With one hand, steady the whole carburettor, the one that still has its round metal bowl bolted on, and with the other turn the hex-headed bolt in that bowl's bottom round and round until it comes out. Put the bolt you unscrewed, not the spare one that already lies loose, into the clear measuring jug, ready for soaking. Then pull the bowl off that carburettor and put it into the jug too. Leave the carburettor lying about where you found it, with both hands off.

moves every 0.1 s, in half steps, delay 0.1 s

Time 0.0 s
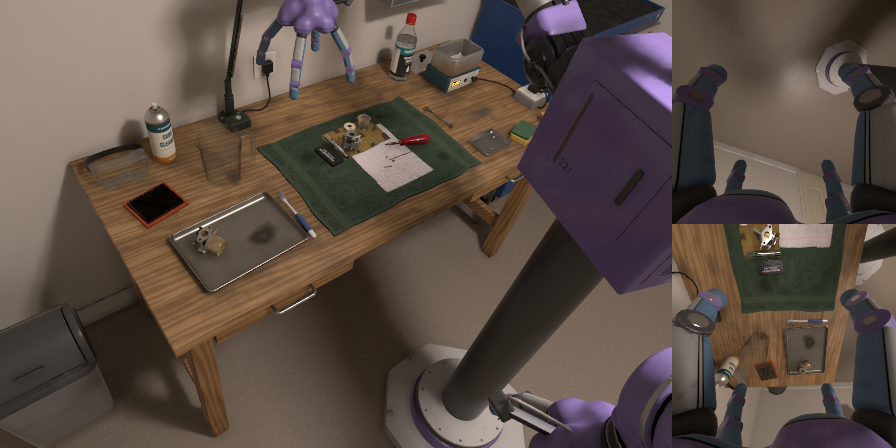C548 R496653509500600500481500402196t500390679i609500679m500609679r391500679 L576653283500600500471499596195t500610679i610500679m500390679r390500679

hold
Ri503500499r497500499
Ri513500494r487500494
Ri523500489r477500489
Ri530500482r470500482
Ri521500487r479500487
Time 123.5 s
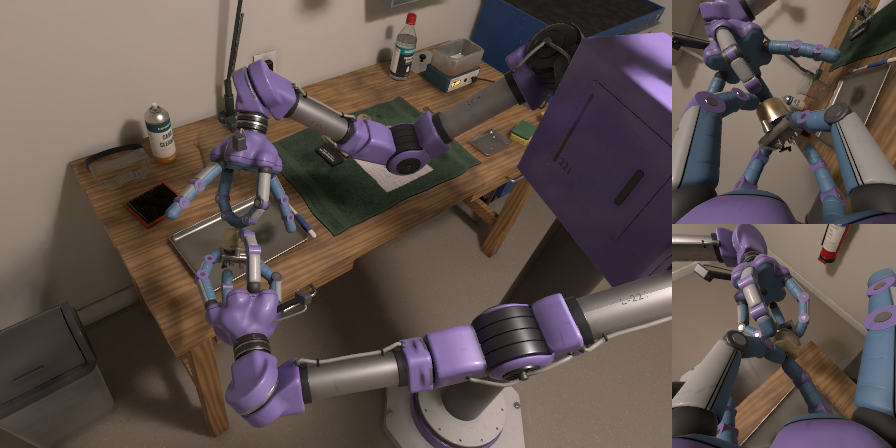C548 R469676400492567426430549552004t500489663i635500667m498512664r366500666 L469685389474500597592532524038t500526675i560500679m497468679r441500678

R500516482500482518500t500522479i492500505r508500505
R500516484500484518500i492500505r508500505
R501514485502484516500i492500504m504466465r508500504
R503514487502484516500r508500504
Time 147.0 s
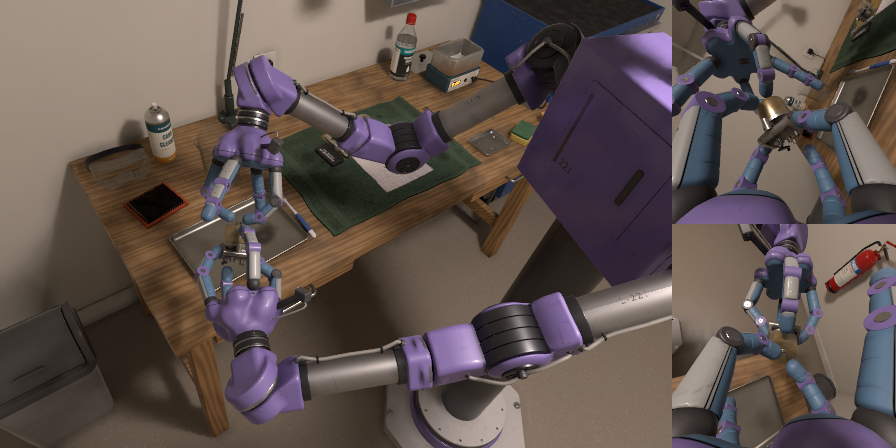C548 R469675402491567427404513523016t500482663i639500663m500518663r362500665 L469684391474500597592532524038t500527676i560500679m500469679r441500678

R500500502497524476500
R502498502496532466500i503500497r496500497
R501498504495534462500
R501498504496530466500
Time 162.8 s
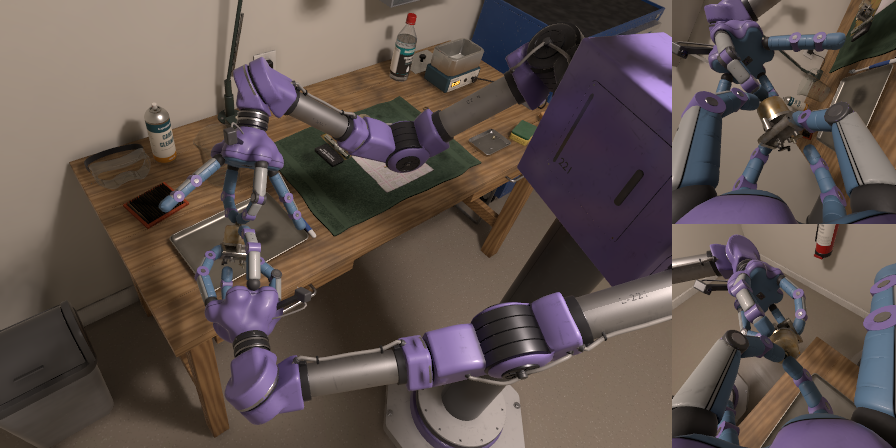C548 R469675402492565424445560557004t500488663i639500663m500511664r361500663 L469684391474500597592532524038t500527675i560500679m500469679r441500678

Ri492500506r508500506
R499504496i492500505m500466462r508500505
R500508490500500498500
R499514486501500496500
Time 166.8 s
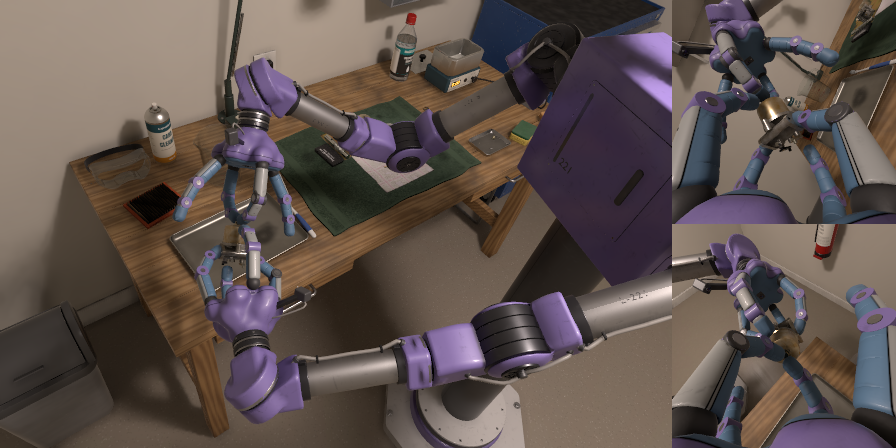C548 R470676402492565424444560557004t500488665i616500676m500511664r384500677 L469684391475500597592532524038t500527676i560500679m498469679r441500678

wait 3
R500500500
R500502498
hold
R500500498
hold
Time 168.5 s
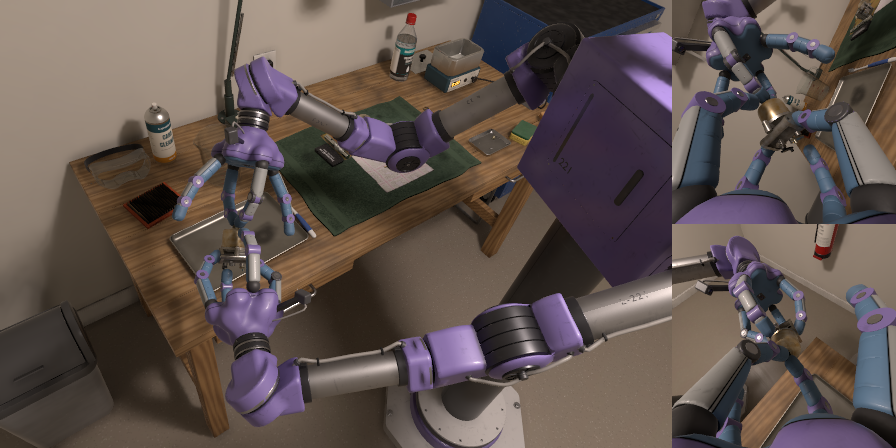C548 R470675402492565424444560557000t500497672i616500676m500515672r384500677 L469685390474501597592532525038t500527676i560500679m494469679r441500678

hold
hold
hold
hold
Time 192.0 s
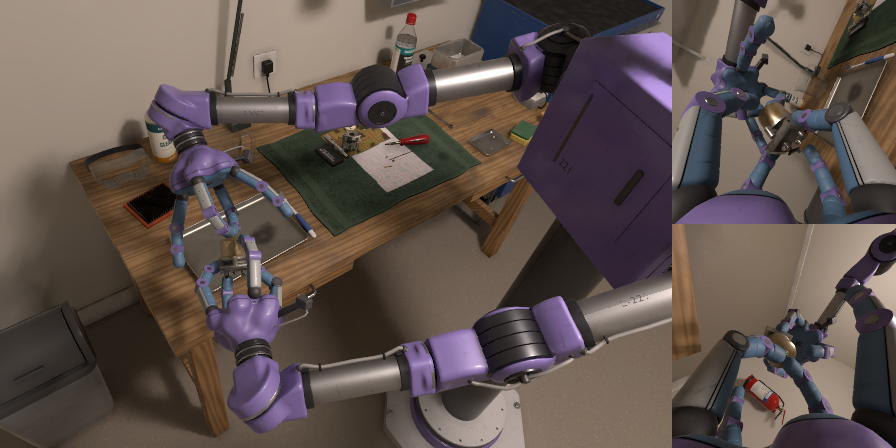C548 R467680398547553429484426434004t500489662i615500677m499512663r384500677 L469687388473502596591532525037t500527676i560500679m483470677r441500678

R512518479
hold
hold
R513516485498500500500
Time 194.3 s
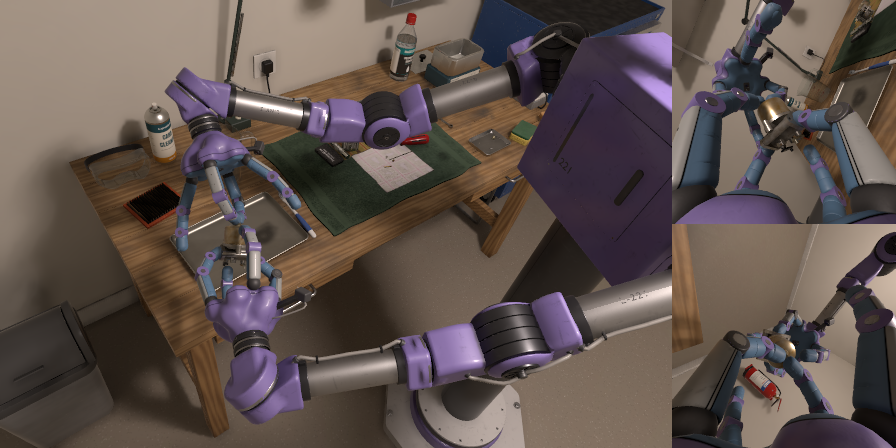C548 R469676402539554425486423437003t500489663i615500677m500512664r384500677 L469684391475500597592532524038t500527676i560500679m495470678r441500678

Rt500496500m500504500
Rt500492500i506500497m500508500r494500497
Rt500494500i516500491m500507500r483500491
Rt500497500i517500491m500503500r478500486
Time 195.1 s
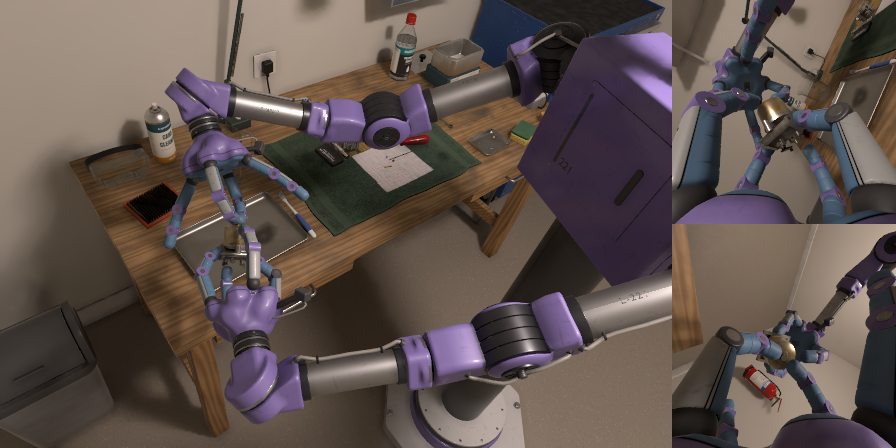C548 R469676402539554425486423437017t500482663i637500665m500519663r359500662 L469684391474500597592532524038t500527676i560500679m495470678r441500678

Ri504500496
R500498502
R500494508i501500499
R501492514502504500500
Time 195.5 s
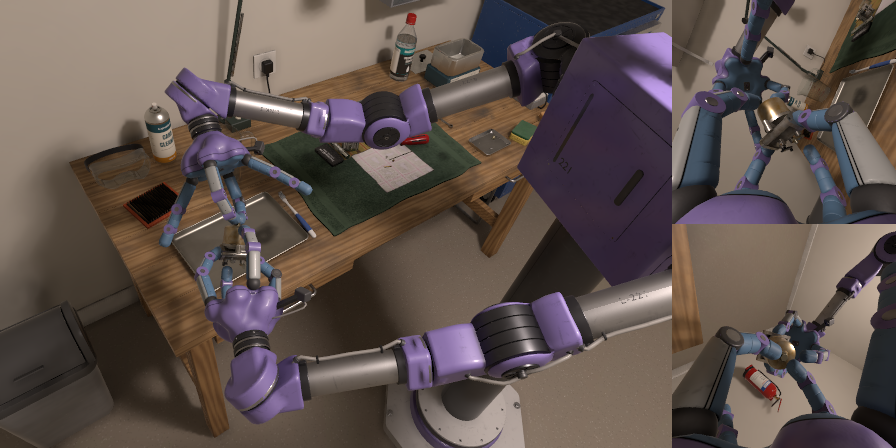C548 R469676402539554425486423437017t500482663i645500659m500519663r354500658 L469684391474500597592532524038t500527676i560500679m495470678r441500678

R501490512504514499500
R502492510506526499500
R504492509506532499500
R504492509507534496500
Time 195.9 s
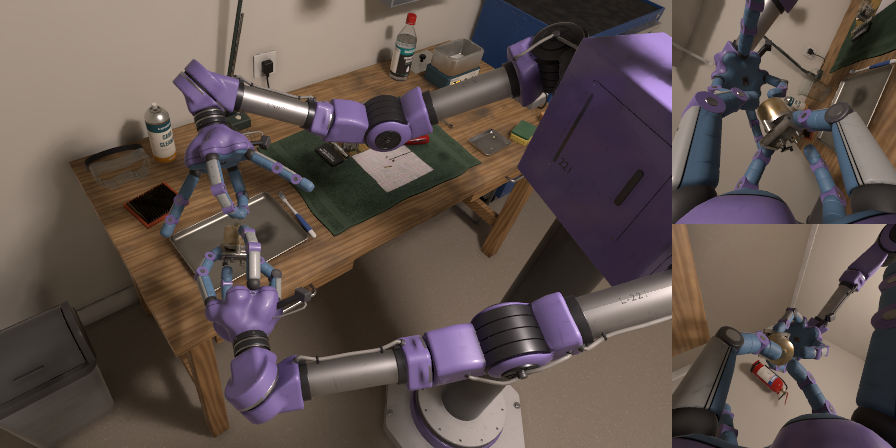C548 R469674405532556423479425437017t500482663i646500658m500519663r354500658 L469684391474500597592532524038t500527676i560500679m495470678r441500678

R502490510507536496500
R502490510508536498500
R502490510506534499500
R503492505506530499500
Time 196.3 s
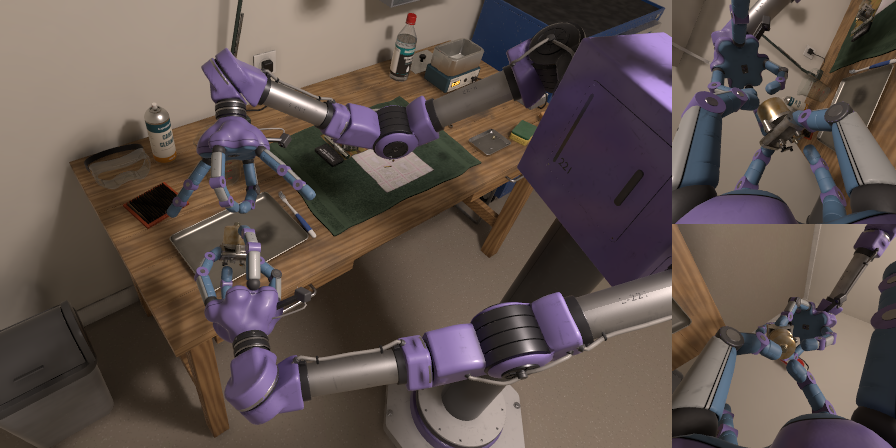C548 R469672407512560421462430440017t500482663i646500658m500519663r354500658 L469684391474500597592532524038t500527676i560500679m495470678r441500678

R501494506506524499500
R501496506504516499500
R501498504500508500500
hold
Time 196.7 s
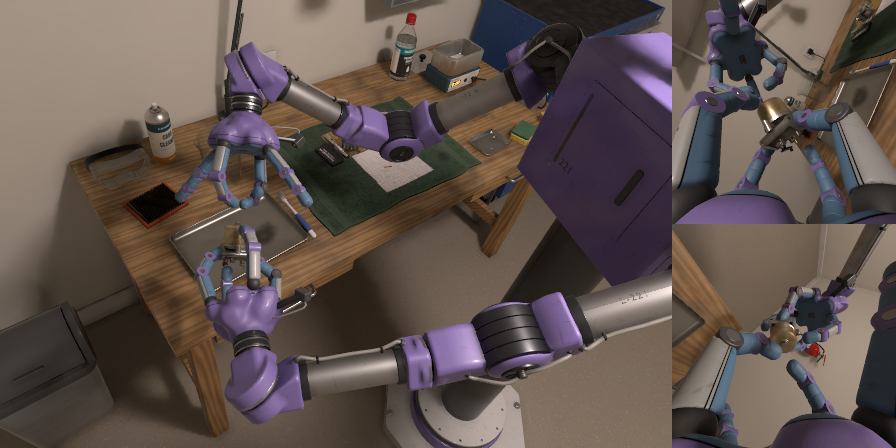C548 R469671408498564423450432446017t500482663i646500658m500519663r354500658 L469684391474500597592532524038t500527676i560500679m495470678r441500678

hold
hold
R499502496501516479500t500501500m500499500
R501504494501532459500
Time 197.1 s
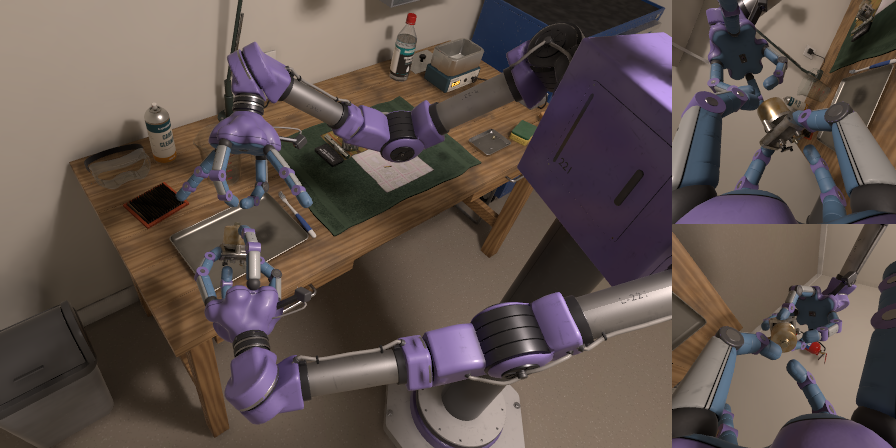C548 R469671408497563423450432446017t500482663i646500658m500519663r354500658 L469684391474500597592532524038t500527676i560500679m495470678r441500678

R500504492500546445500
R500506492499556434500
R500508492498560429500
R500508490498562429500
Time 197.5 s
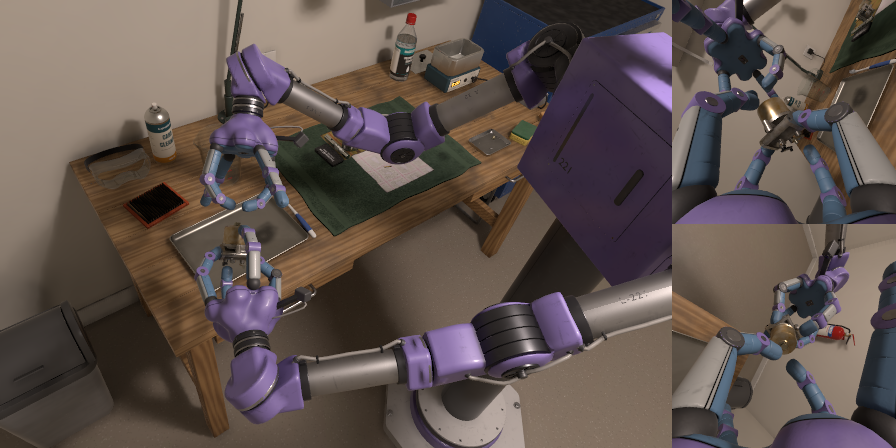C548 R469672407497564423415459469015t500483663i646500658m500518663r354500658 L469684391474500597592532524038t500527676i560500679m495470678r441500678

R500506490500562428500
R502506489500562428500
R500506492498562429500
R500506492498562429500
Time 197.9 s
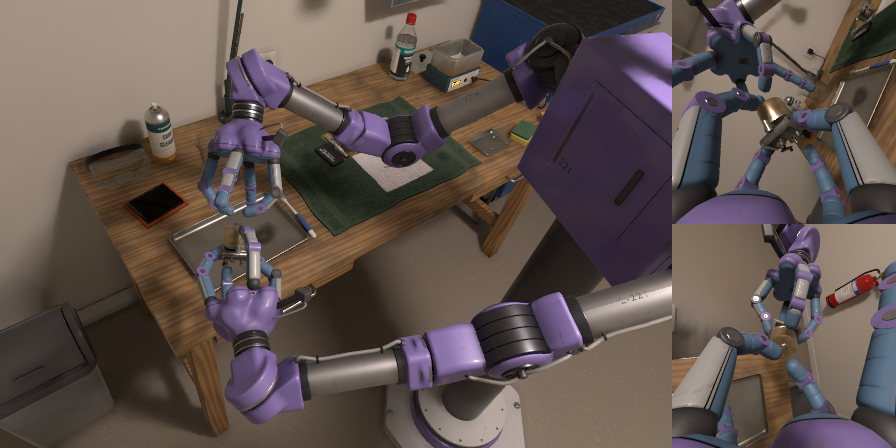C548 R469673404497565424401510513015t500483663i646500658m500518663r354500658 L469684391474500597592532524038t500527676i560500679m495470678r441500678

R500506492498556437500
R501504494499546449500
R501504496500530465500
hold
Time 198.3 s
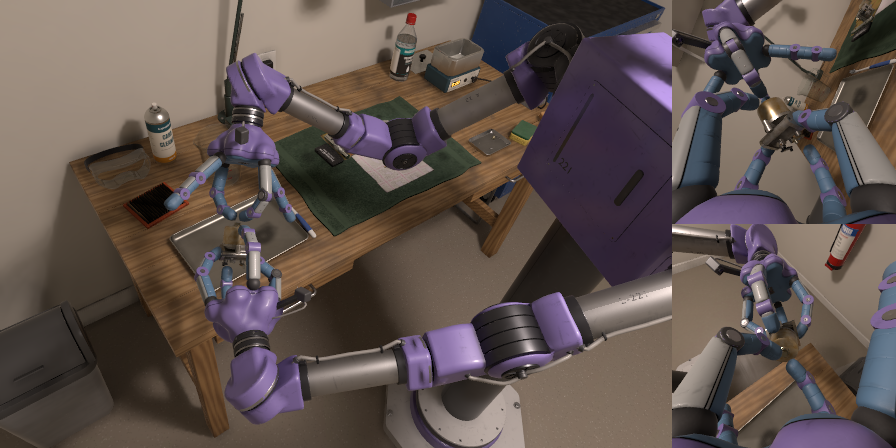C548 R469674403496566425429551549015t500483663i646500658m500518663r354500658 L469684391474500597592532524038t500527676i560500679m495470678r441500678

R500500500500502498500
hold
hold
R500502498502504498500
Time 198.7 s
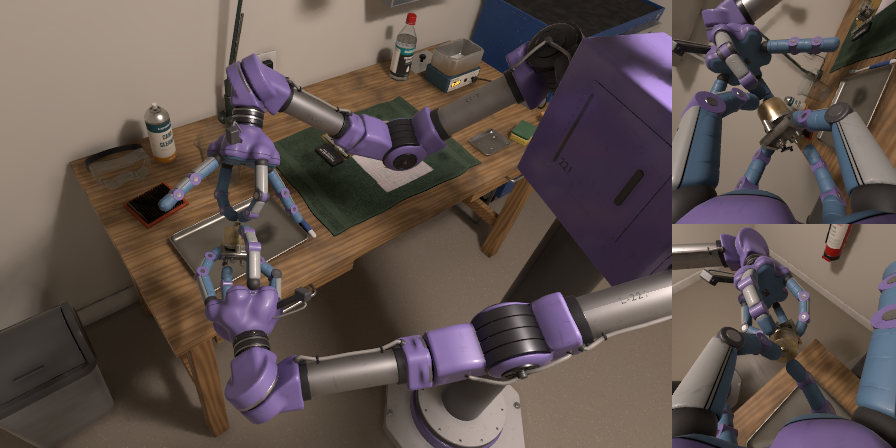C548 R469675403496566425436556552015t500483663i646500658m500518663r354500658 L469684391474500597592532524038t500527676i560500679m495470678r441500678

R500504498501506494500
R501504496501506494500
R500504498503506495500
hold
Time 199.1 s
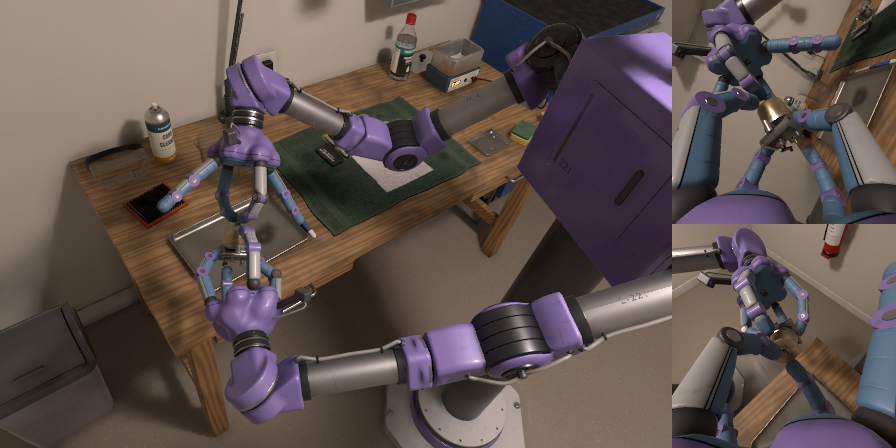C548 R469675402496567425439558555015t500483663i646500658m500518663r354500658 L469684391474500597592532524038t500527676i560500679m495470678r441500678

hold
Rt500505500m500494500
hold
Rt500505500m500494500
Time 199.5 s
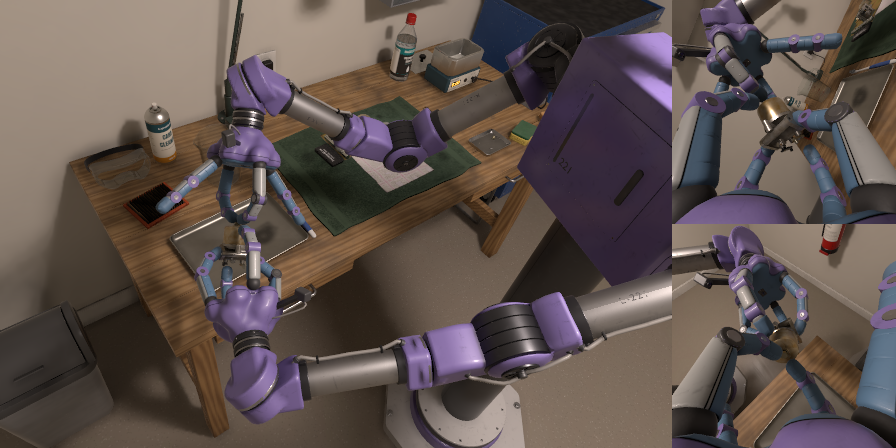C548 R469676402496568426441558556013t500484663i646500658m500516664r354500658 L469684391474500597592532524038t500527676i560500679m495470678r441500678

Rt500505500m500494499
Rt500500499m500494499
Rt500505496i499500501m500492494
Rt500514487i495500505m500480481r503500503
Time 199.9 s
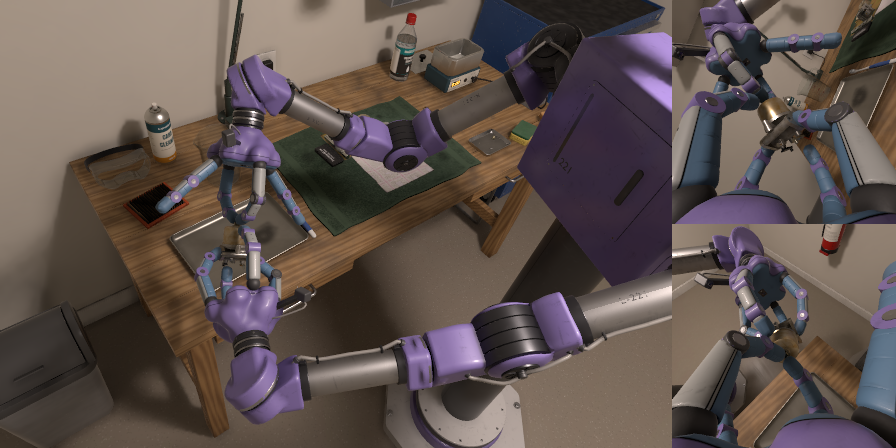C548 R469675402496567426441558556004t500488664i646500658m500511665r354500658 L469684391474500597592532524038t500527676i560500679m495470678r441500678

Rt500522479i493500506m500470468r507500506
Rt500524477i492500507m500467463r508500506
Rt500525477i491500507m500466463r508500506
Ri493500505r508500506
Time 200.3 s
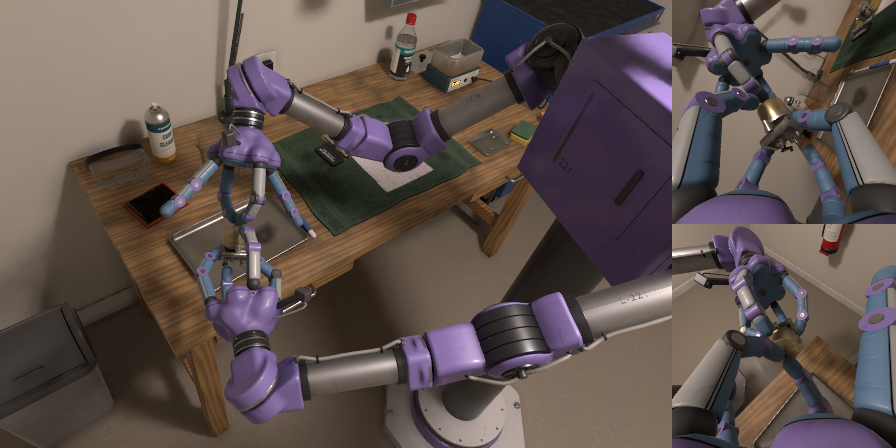C548 R469676402496568426441558556004t500488664i638500665m500511664r361500663 L469684391474500597592532524038t500527676i560500679m495470678r441500678

Rr508500505
Ri496500502m500465462r508500505
Rt500524476i496500502r508500505
R500500500498498502500i495500503r508500505
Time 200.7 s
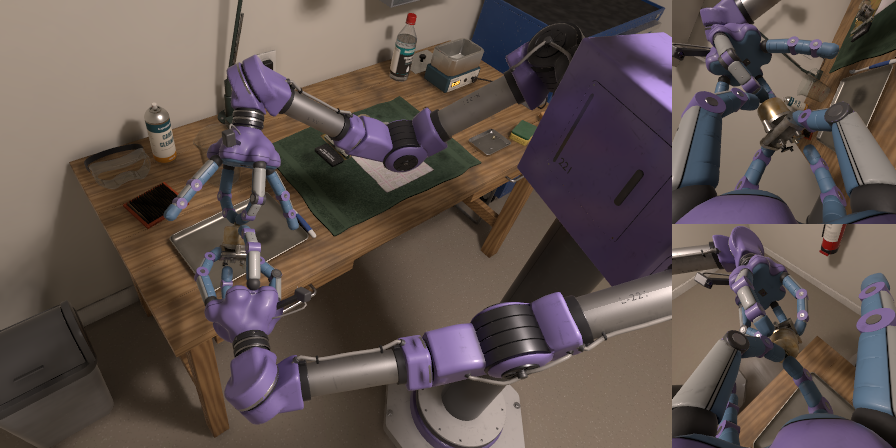C548 R469675402496567426441557556004t500488664i630500670m500511665r371500670 L469684391475500597592532524038t500527676i560500679m495470678r441500678

R500500500500492510500i493500504r509500505
R500500500502486516500
R500500498502482520500
R500500500500482518500i496500502r503500501
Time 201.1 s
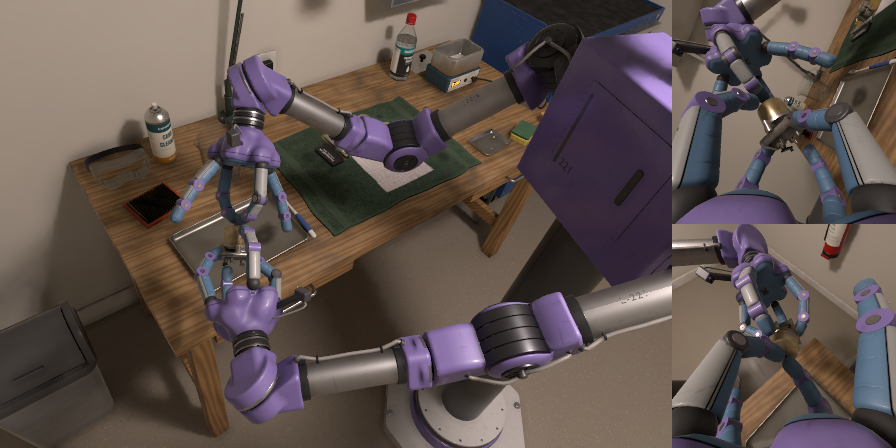C548 R469675402495567426434553553003t500488664i623500674m499511665r380500676 L469684391475500597592532524038t500527676i560500679m495470678r441500678

R502502500500484518500
R500502500502484516500i497500501r503500501
R500500500501486514500
R500500500500490510500i498500501m504466462
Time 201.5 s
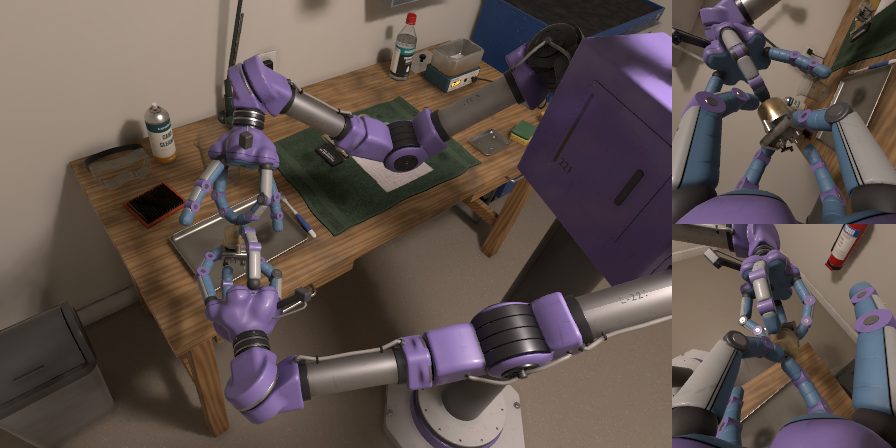C548 R469676402495567426421542544003t500489664i619500676m498511664r384500677 L469684391475500597592532524038t500527676i560500679m495470678r441500678

R502502500500494508500i497500501
R500502500501496504500
R500502500500498502500
R500500500
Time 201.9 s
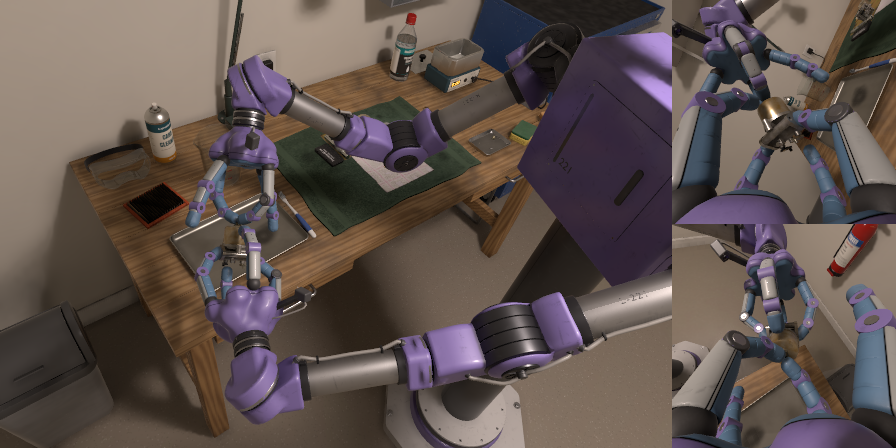C548 R469676402495567426416537539003t500489664i616500677m497511664r384500677 L469684391474500597591532524038t500527676i560500679m496470678r441500678

hold
hold
R500500500501496504500
R500500500500492508500
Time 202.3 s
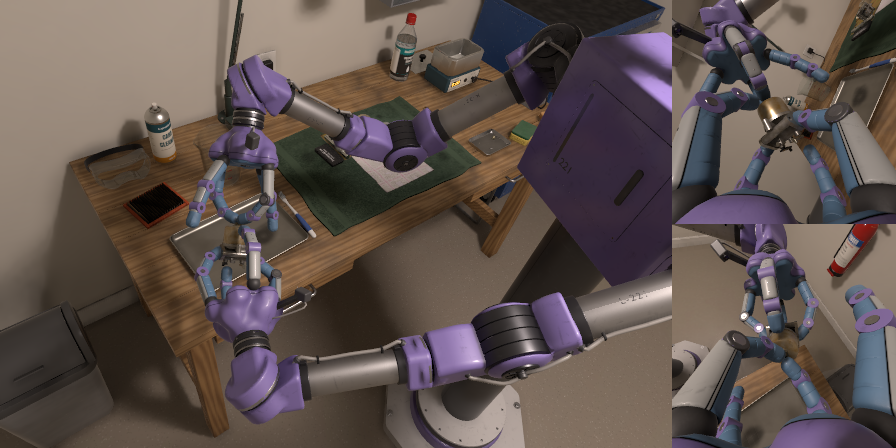C548 R469675402495567426416537539003t500489664i615500677m497511664r384500677 L469684391474500597591532525038t500527676i560500679m496470678r441500678

R500502500500490510500
R500502500500492508500
R500502500502494508500t499524477m506466462
R500502500501494506500
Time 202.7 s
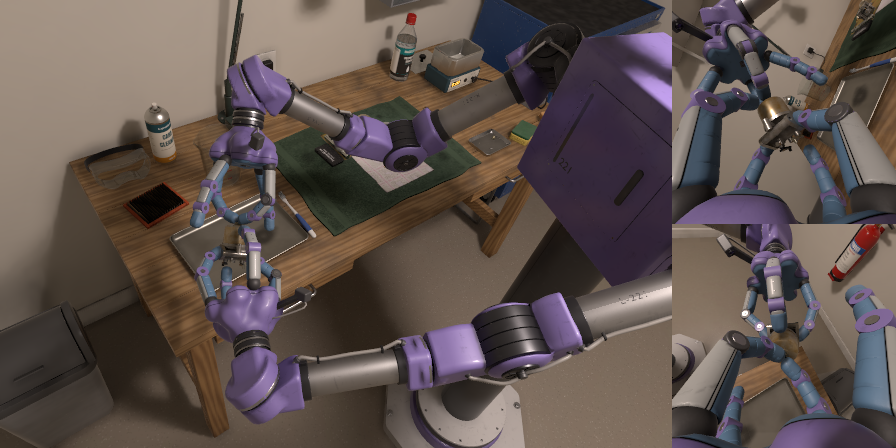C548 R469675402495567426412532534003t500489664i615500677m497511664r384500677 L469684391474500597591533525038t500527676i560500679m497470678r441500678

R500500500501496504500
hold
R500502500500498502500
Rt499524477m507465461
Rt499524477
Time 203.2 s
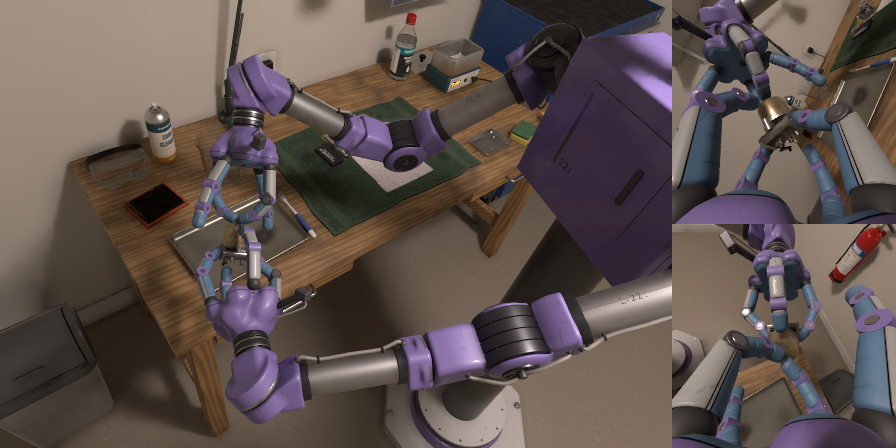C548 R469675402496567426410530533003t500489664i615500677m497511664r384500677 L469684391474500597591533525038t500528676i560500679m497470678r441500678

R500500498500498502500t499524477
R500500498499496504500t499524477m508465461
R500502500499494506500t499524477
R500502500500494508500t498524477
R500502500502492508500t498524477
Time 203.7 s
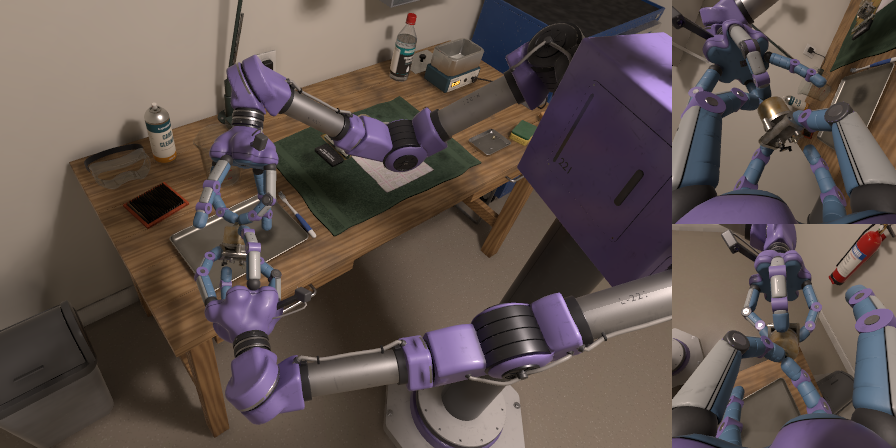C548 R469675402496567426409528531003t500489664i615500677m497511664r384500677 L469684391474500596591533525038t500527676i560500679m497470678r441500678

R500500498502492508500t498524477
R500500498500492508500t498524477
R500502500500492510500t498524477
R500502500500492510500t498524476
